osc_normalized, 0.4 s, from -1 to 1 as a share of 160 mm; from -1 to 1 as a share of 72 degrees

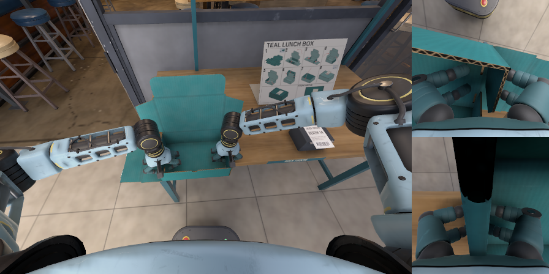R 422 -82 779, 1 0 -100, -10 100 0, 3, tips 19 -11 106, 19 8 106, -19 8 106, -19 -11 106. L 372 166 796, -1 0 -100, -29 96 0, 30, tips 19 24 109, 19 -23 109, -19 -23 109, -19 23 109. Base. Head 0 54. Camera 123 1 1356, 58 0 -81, 0 -100 0

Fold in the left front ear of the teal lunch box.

[0.000, 0.000, 0.000, 0.000, 0.000, 0.000, 1.00, 0.000, 0.000, 0.000, 0.000, 0.000, 0.000, 0.000, 0.000, 0.000, 0.000, 0.000, 0.000, 0.038, -0.169, -0.023, -0.003, 0.050, -0.048, 0.46, 0.000, 0.000, 0.000, 0.000, 0.000, 0.000, 0.000, 0.000, 0.000, 0.000, 0.000, 0.000, 0.000, 0.000, 0.000, 0.000, 0.000]
